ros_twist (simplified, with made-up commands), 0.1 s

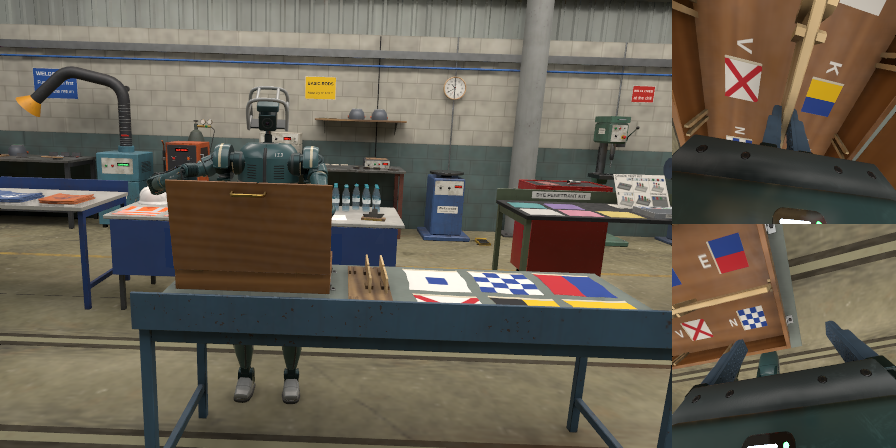R 367 -289 230, -1 -1 -100, 0 -100 1, 110. L 426 21 116, 1 -1 -100, 100 -1 1, 9. Base. Camera 2500 333 663, -98 0 -20, 0 100 3

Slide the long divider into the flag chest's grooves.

right_twist: {linear: {x: 0.000, y: 0.000, z: 0.000}, angular: {x: 0.00, y: 0.00, z: 0.00}}
right_gripper: {position: 0.110}
left_twist: {linear: {x: 0.000, y: 0.000, z: -0.018}, angular: {x: 0.00, y: 0.00, z: 0.00}}
left_gripper: {position: 0.000}
cmd_vel: {linear: {x: 0.000, y: 0.000}, angular: {z: 0.00}}
